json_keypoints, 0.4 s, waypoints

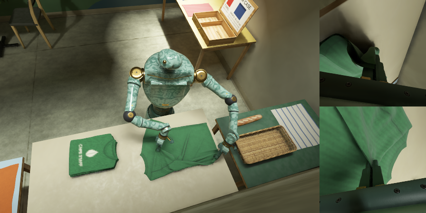R 521 -69 854, 53 -23 -81, 73 -36 58, 3. L 588 401 862, 51 -45 -73, 71 -27 65, 3. Base. Camera 972 -185 2293, -51 9 -86, 4 100 8
{"right": {"points": [457.2, -41.6, 951.5, 512.8, -65.3, 847.2, 529.3, -73.5, 860.3]}, "left": {"points": [526.7, 455.2, 950.0, 595.6, 397.8, 869.6, 579.5, 403.8, 854.7]}, "base": [0.0, 0.0, 0.000]}

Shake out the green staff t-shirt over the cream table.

{"right": {"points": [457.3, -41.6, 951.5, 512.6, -65.2, 847.0, 529.6, -73.7, 860.4]}, "left": {"points": [537.0, 463.2, 957.1, 607.2, 405.9, 877.6, 588.7, 406.8, 864.0]}, "base": [0.0, 0.1, 0.000]}
